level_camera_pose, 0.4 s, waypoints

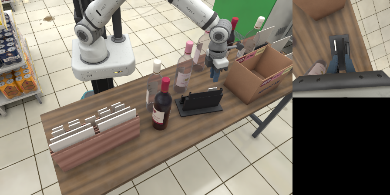R 318 633 647, 16 99 -7, 19 -10 -98, 20. Camera 822, 2 77 64, 100 -2 0
R579658412516599493519490402020

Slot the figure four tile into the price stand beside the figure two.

R556632397547582468513458410020
